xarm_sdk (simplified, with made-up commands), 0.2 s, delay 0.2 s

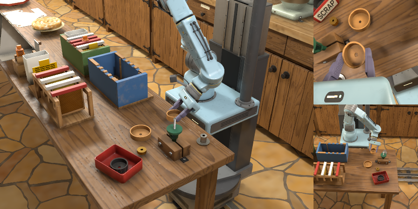R 387 234 896, 72 -22 -66, -29 -96 0, 51. Base. Camera 1088 1165 1657, -47 -70 -53, -83 56 0
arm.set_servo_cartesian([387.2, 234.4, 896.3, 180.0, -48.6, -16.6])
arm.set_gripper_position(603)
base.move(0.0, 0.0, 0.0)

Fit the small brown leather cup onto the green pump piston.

arm.set_servo_cartesian([424.7, 276.3, 978.1, 179.7, -48.5, -5.8])
arm.set_gripper_position(502)
base.move(-0.1, 0.1, 0.0)
